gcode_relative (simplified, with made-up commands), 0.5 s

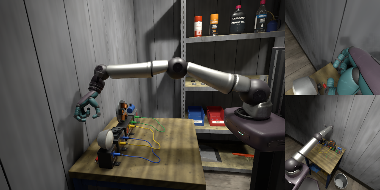R 785 10 193, -23 39 -89, 94 34 -10, 15, tips 17 26 107, 17 68 108, 6 43 74, -10 40 66, -22 39 59. Base. Camera 570 699 498, -3 -96 -29, -100 5 -7

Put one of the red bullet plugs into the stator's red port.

G91 G1 X0.2 Y-0.1 Z-65.7 A0.0 B0.2 C0.9 S15.0
M100 (base) 0.3 0.0 0.0
